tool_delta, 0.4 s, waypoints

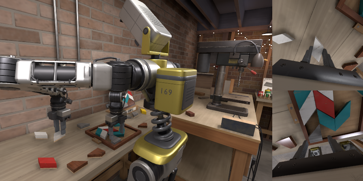R -86 380 682, 3 100 4, 60 -4 80, 67. L -373 364 663, -1 100 0, 92 1 -40, 33. Base. Camera 439, 1 20 98, 100 -4 0

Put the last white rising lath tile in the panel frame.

R562642491502501464501 L644529481500500475495
